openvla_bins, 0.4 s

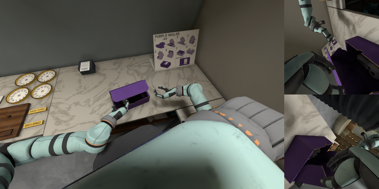R 102 -31 614, -66 -46 59, -69 67 -25, 24, tips 13 21 105, 18 57 105, 3 57 105. L -121 52 505, -30 -46 84, -92 36 -13, 41, tips 13 -13 104, 17 -66 105, 3 -66 105. Base. Head -26 57. Camera 664, 1 -52 -86

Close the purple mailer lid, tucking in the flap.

128 128 128 128 128 128 76 128 128 128 128 128 128 128 128 128 146 99 132 95 135 34 166 128 132 128 128 124 128 128 124 128 128 128 128 128 128
